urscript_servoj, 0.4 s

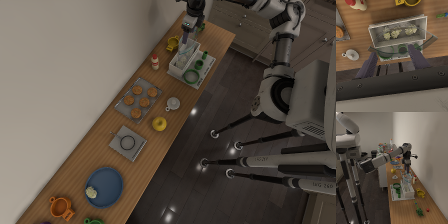R joints 83 105 -73 104 -72 100 29, 656 -217 1138, 4 0 -100, -7 -100 0, 70. Torso joints 688. Base. Camera 527 347 1700, 10 -30 -95, -91 -41 3
servoj([1.4400, 1.8387, -1.2749, 1.8088, -1.2514, 1.7504, 0.5144])
rq_move(93)
set_torso([0.688])
set_base([0.000, 0.000, 0.0000])

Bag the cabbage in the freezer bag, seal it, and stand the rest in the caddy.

servoj([1.3397, 1.8548, -1.2147, 1.9977, -1.2473, 1.6632, 0.6613])
set_base([0.000, 0.000, -0.0001])
